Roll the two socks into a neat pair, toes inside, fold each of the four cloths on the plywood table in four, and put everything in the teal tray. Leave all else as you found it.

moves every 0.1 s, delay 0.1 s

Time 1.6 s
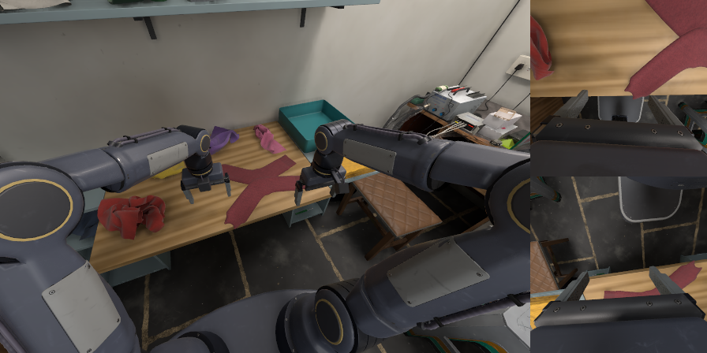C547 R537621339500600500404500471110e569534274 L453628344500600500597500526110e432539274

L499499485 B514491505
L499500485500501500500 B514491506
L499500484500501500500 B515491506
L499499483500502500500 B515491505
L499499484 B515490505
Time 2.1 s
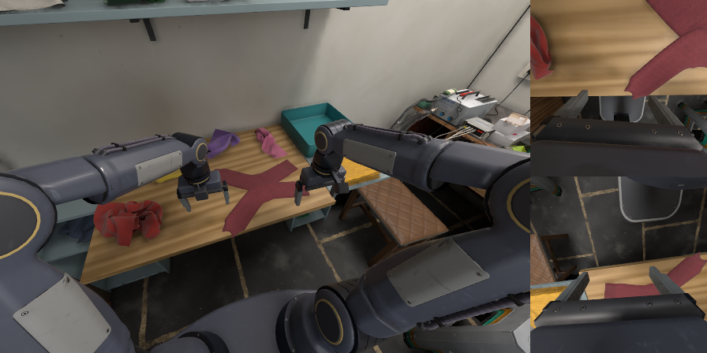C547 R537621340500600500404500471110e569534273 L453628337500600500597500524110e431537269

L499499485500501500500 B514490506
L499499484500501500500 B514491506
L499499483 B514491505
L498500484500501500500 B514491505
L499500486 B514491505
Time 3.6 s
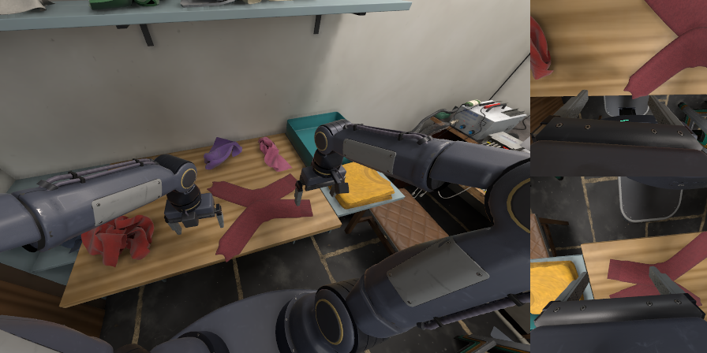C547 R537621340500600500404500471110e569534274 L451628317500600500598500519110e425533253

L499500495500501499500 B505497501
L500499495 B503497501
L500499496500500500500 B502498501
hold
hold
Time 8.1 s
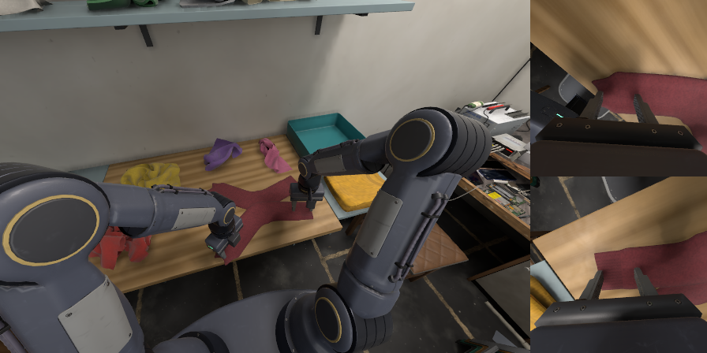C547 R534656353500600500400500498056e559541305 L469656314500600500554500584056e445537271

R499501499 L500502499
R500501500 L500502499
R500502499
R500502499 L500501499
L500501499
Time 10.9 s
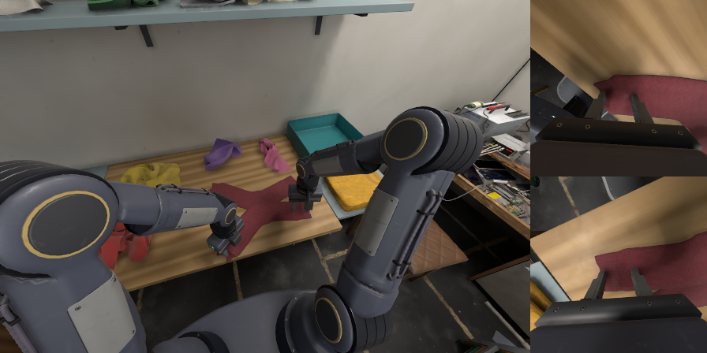C547 R533658353500600500400500498046e558542306 L470658316500600500553500585045e446538273

R497501498500500500494 L501502501500500500495
R497502498500501500491 L501502501500500500491
R497502499 L501502501
R497501499500500500495 L500501501500500500495
R496501499 L501502501
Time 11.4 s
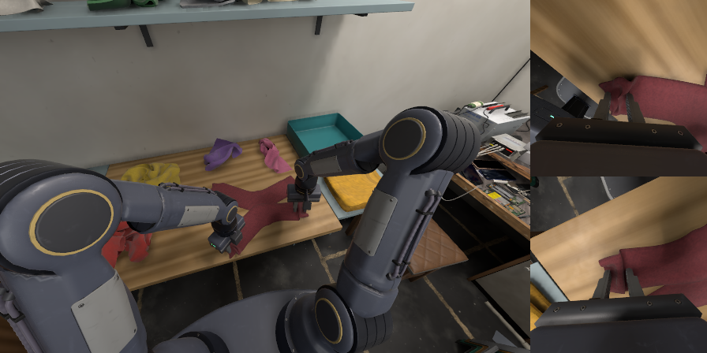C547 R531658353501600500400501499023e557542307 L471658317500600500553499585023e446538274

R496502499500500501494 L501502501500500500494
R496502499 L501502502
R497501499500500500494 L500502502500500501494
R496502499 L501502502
R496502499500500500496 L501502501500500500496
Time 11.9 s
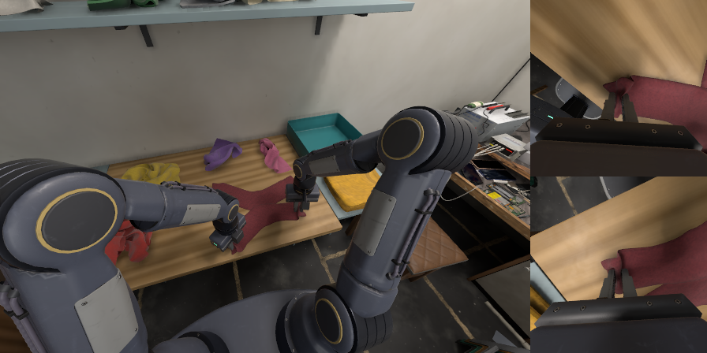C547 R530658353501600500400501498012e556542307 L471658318500600500553500584011e447539275

R496501499 L501502502
R497501499
R496502499 L501502502
hold
L500501501
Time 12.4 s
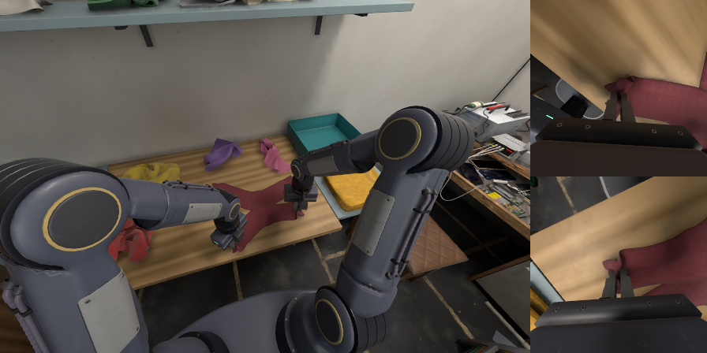C547 R528658353501600500400501499006e556542308 L472658319500600500553500585006e447539275

hold
L500502500
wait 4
R498488498500505501500 L499489503500497500500
R497476499500510501500 L499476506500493500500
R498469499501512501495 L499469507500492500500
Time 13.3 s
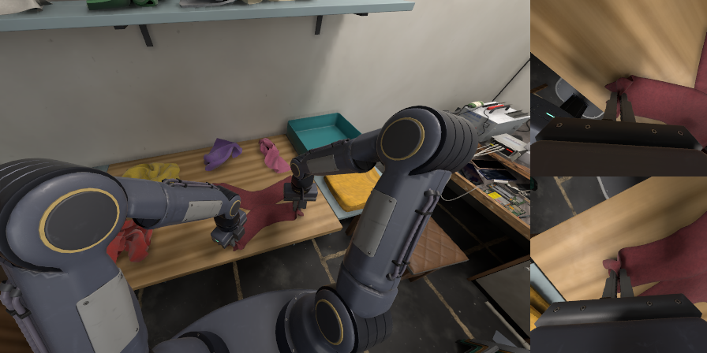C547 R528655353500600500400500503005e556541306 L472655320500600500551500586006e447538274

R499471499501512501500 L498471506500492500500
R499474500500512501500 L498475507500492500500
R498477500500513500500 L498478508500492500500
R498481500500514500500 L498481508500491500500
R498483501500515500500 L498483508501490500500
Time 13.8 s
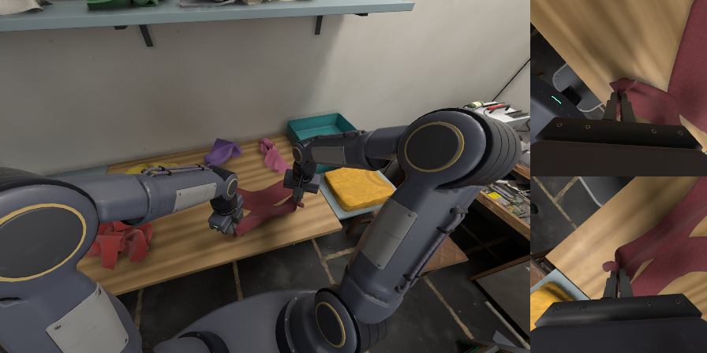C547 R527641353499600501403499525004e558537297 L471641324500600500538500593006e445535268

R499484502500516500500 L498485508501489500500
R498486501500515500500 L497486508500489500500
R498487501500516500500 L497487508500489500500
R498488502500516500500 L497488508500489500500
R499488502500516500500 L497489508500489500500
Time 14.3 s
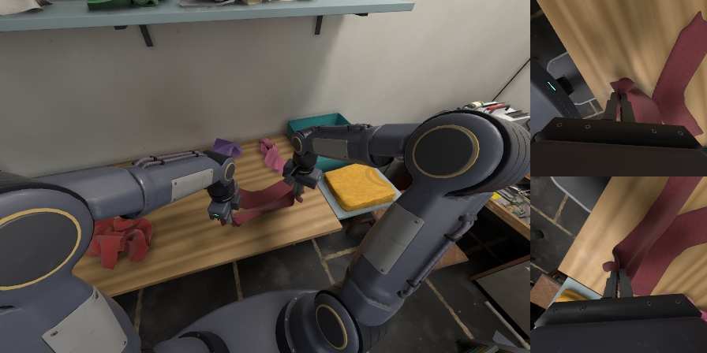C547 R526634354499600500415499552004e558536294 L470634329500600500518500598006e445535266

R499489503500516500500 L496489509500489500500
R498490502500516500500 L496491509500489500500
R497491503500515500500 L496492509500489500500
R498493503500515500500 L497493509500489500500
R498494503500516500500 L497493509500489500500
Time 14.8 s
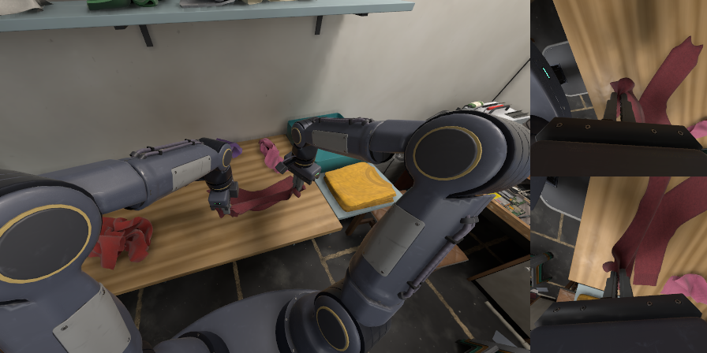C547 R526629356499600500433499574004e558536293 L468629334500600500498500600006e446535267

R498494503501516500500 L497494509501489500500
R498494502500516500500 L496495509501489500500
R499495502500516500500 L496495510500489500500
R498495503500516500500 L496495510500489500500
R498495504500516500500 L496496510500489500500
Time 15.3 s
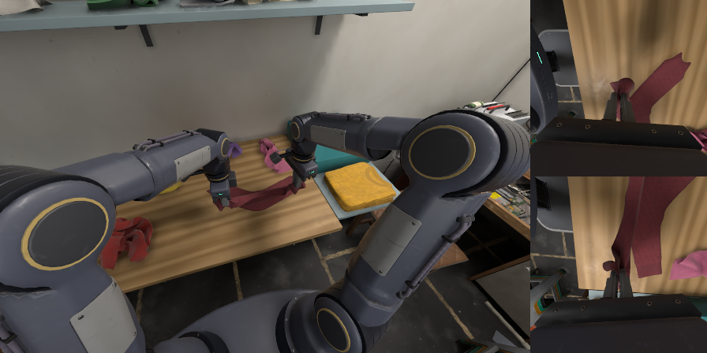C547 R525626358500600501457499590004e557535293 L466626340500600500478500598006e448536269

R498496504500516500500 L496496510500490500500
R498497504500516499500 L496496511500490500500
R498497503500516499500 L496496511500489500500
R498497503501515500500 L496497510500489500500
R498497504501515500500 L496498510501489500500
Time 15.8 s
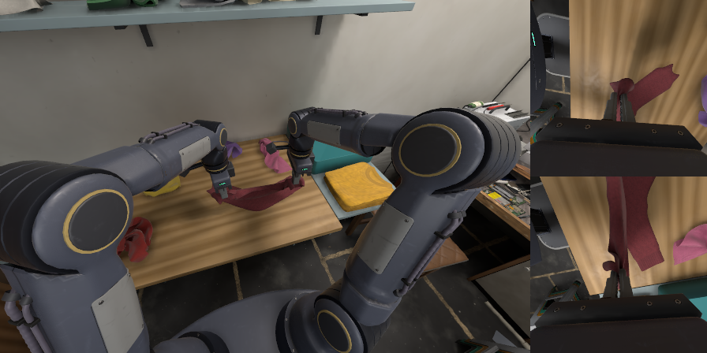C547 R524625360500600500485500599004e554535294 L464624346500600500459500591006e450538273

R498497505500516500500 L496498511501489500500
R498498504500515500500 L496499511500490500500
R498499502500509500500
L499499501
hold
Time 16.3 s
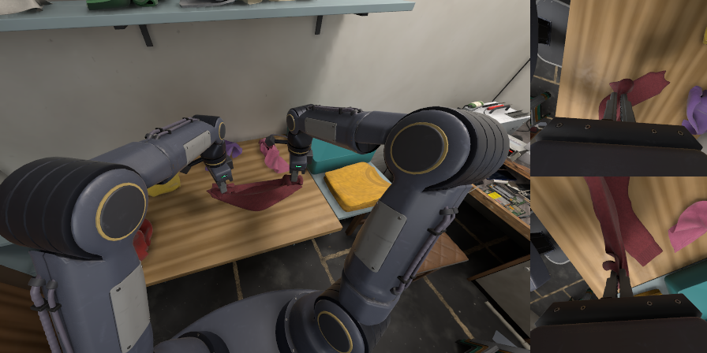C547 R523624363500600501507499600004e552536296 L463624350500600500446500584006e452540277

hold
hold
hold
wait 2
R500500499500506500500 L500500499500495500500
R500501499500512500500 L499501500500490500500
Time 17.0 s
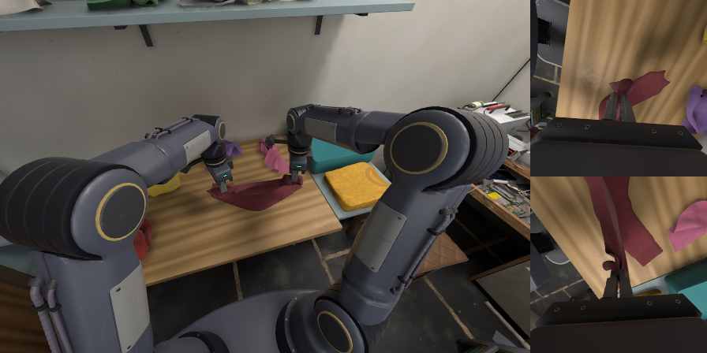C547 R523624363500600501508499600004e552536296 L463624350500600500446500584006e451540277

R499502499500514500500 L498502501500489500500
R499502500501514500500 L498502502500489500500
R499502500501515500500 L498502502500489500500
R499502500500515500500 L499503501501489500500
R499503499500514500500 L498504501501489500500
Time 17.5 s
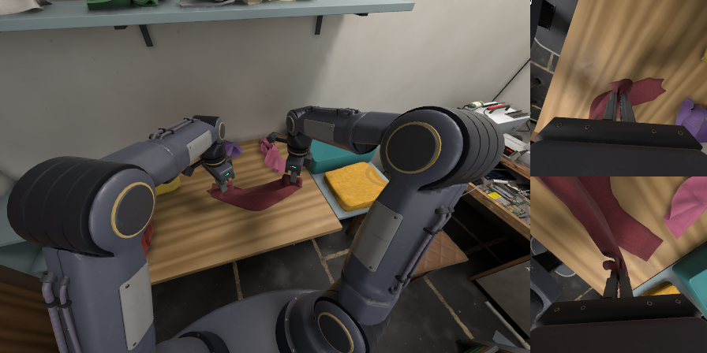C547 R523625363500600501536499593004e551536296 L462625352500600500428500570006e454541278

R500504499500514500500 L498504502500489501500
R500504500500514500500 L498504503500489500500
R499504500500514500500 L499504502500490500500
R498504500500514500500 L498504502500490500500
R499505500500514500500 L498505502500490500500
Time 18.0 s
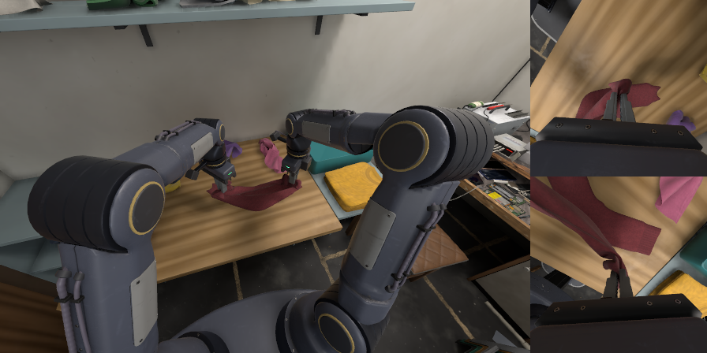C547 R522628363500600500559500581004e549536297 L462628353500600500416500554006e456542280

R500506501501513500500 L498506503500490500500
R500506500501513500500 L499507503500490500500
R499507500500514500500 L499507504500490500500
R499508501500514500500 L498507504500490500500
R499508501500514500500 L498508504501490500500
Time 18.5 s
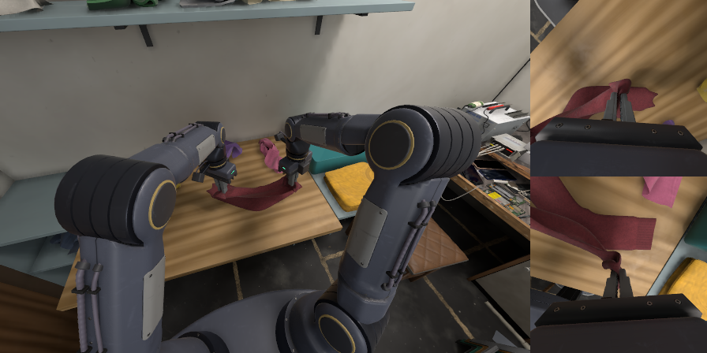C547 R522632364500600500575499566004e547536298 L461632355500600500408500540006e458544282

R499507501500512500500 L498508503501491500500
R499505500500508499500 L499505501500494500500
L499502501
hold
hold
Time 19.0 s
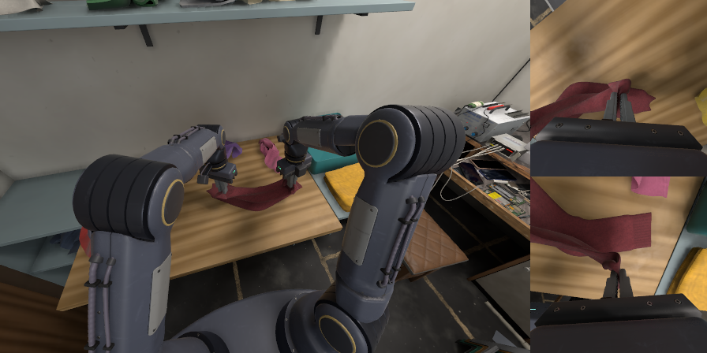C547 R522634365501600500584499554004e544537300 L460635357500600500405500530006e459546284

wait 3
R500504493 L500504494500501500500
R501509488 L501509489
R501511488500499500500 L501511490500502500500
R500510493500499501500 L501511494500503500500
R498509500499499503500 L499510501499502498500
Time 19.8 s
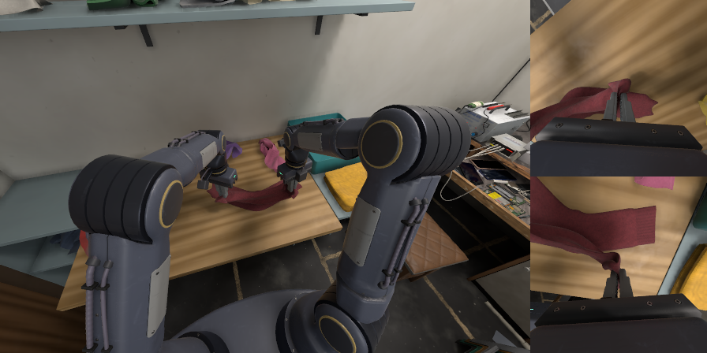C547 R523638361501600500584499555004e545537300 L461638354500600500405500532006e459546284

R498508506497499504500 L498508507499501495500
R497508512497499505500 L497507513498501494500
R496507516497499505500 L496507516498502494500
R496507517497499505500 L496507517498502494500
R496507516496500506500 L496507517498502494500
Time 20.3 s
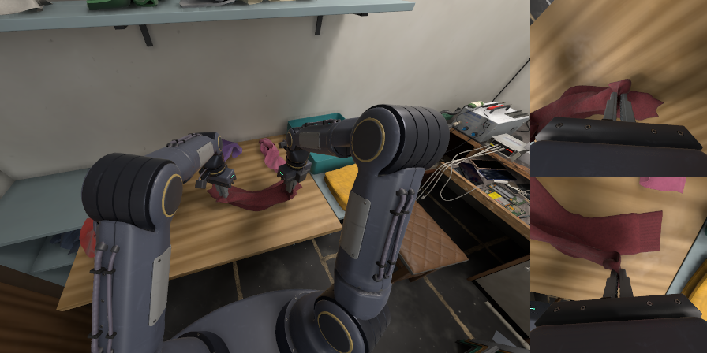C547 R521642366494600496582507556004e544540306 L460642359507600497406508535006e456550290

R497507514497500506500 L497507514498501494500
R497507512497500505500 L497508512498500494500
R497508511497500504500 L497508511498500494500
R497509510497500505500 L497509510498501495500
R497509509497500505500 L497509510498501495500
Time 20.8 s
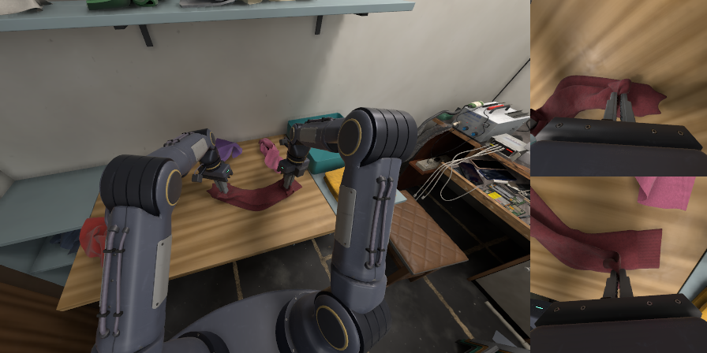C547 R520647373485598489581518556004e543546316 L458647367518598493409519536006e450558299

R498509509497500505500 L497509509498500494500
R498509509497500505500 L497510509498500494500
R498509508497500505500 L498509508498500495500
R498510507497500505500 L498510507498501495500
R498510506497500504500 L498509506499501495500
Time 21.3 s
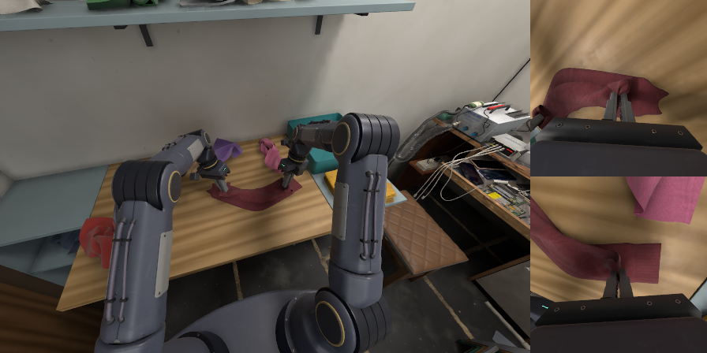C547 R519652379476596483579529555004e544553323 L457652372527596489411530535006e445567306

R498505503 L498506503
R499500500500500501500 L499501500500500499500
L500499499
hold
R500499499 L500499499
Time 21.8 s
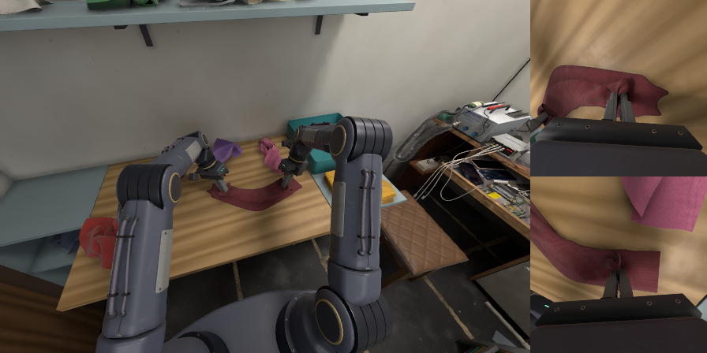C547 R518655380473594481577534554004e545556327 L456655374532594487413534536006e443571308

R500492496500500499500 L500492495500500501500
R501485492501500498500e504490491 L501485492501500502500
R502481489502500498500e505487487 L502481489
R502481489 L502482488501500502500
R501483489501500498500 L502483488501500502500
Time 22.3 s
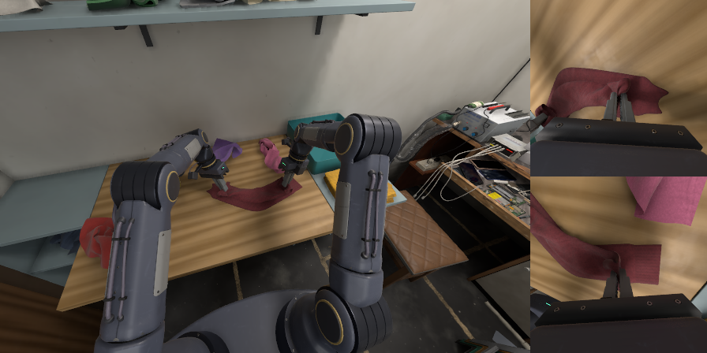C547 R519650378475595482578531554004e546553323 L457650372530595488412532536006e444566305

R502484488501500498500 L502484488501500502500
R502486487501500498500 L502486487501500502500
R503487486501500498500 L502487486501500503500
R502489486501500498500 L502489486
R502490486501500498500 L502490485500500502500
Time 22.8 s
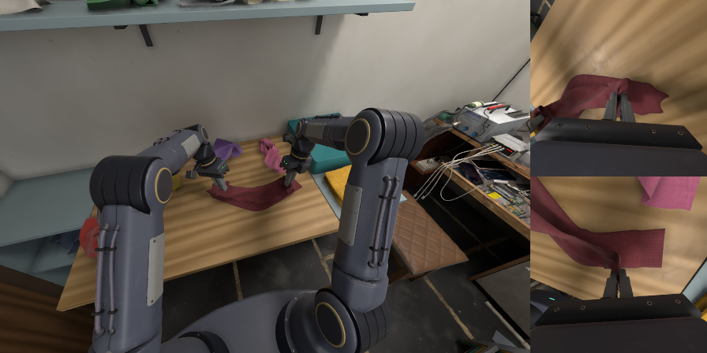C547 R520642372478596484579527555004e548546315 L458643365526596490411528536006e446557298

R502492484501500498500 L502492484501500502500
R503493483501500498500 L503493483501500503500
R503493482502500498500 L503493482501500503500
R503494481502500498500 L503494481501500502500
R503494479501500498500 L503494479501500502500
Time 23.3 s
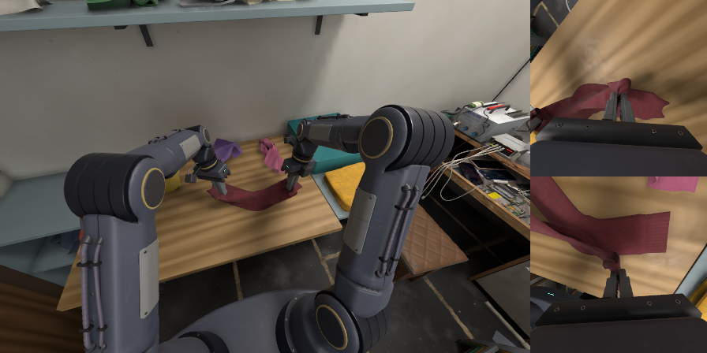C547 R521638364481597487580523556004e550541307 L460639357522597491410523537006e448550291

R503495478501500498500 L503495479501500502500
R503495479501500498500 L503495480501500502500
R503496479501500498500 L503496479501500502500
R503497481501500497500 L503497480500500502500
R503499481 L503499481500500502500
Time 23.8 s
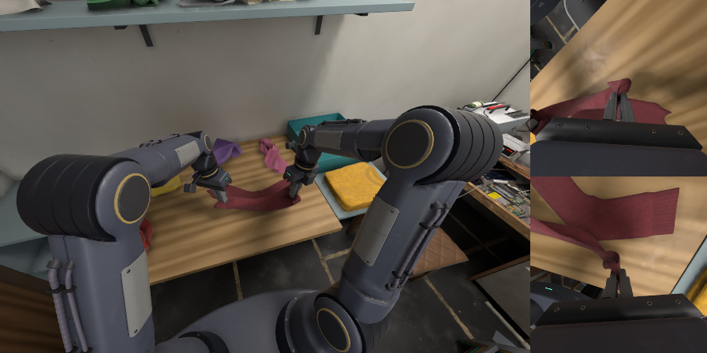C547 R523636354484598489581519556004e553536297 L462636347518598493409519537006e449543281

R503503481501500499500 L503503481
R503507481 L503507481
R502511484 L502511484
R502513489 L501513489
R500513497 L500513497
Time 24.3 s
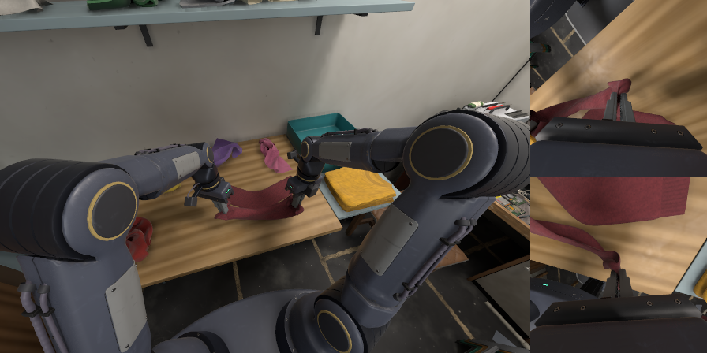C547 R525639345486599490581517556004e556535292 L463639338516598493409518537006e450539276

R499511505499500501500 L499512505500500499500
R497509514 L497509514
R496508519499500501500 L496508518500500499500
R496507520 L496507520500500498500
R496506519500500502500 L496506520499500498500
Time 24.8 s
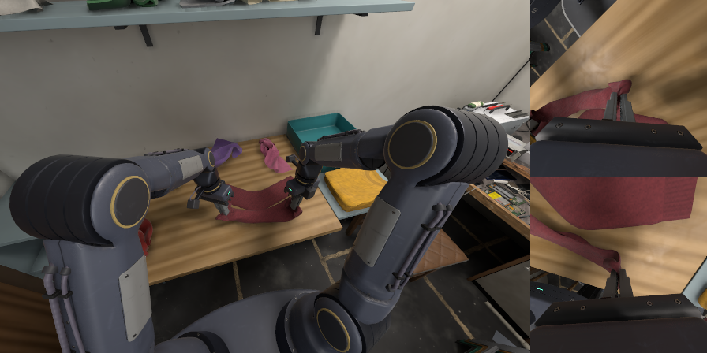C547 R524646350485598488581519556004e552538301 L462646343518598492409519537006e450544283

R496504518500501502500 L496505519499500498500
R497503517499501502500 L497504516
R497502516 L497503515500500498500
R497503515499500502500 L497502515
R496502515 L496502515500500498500
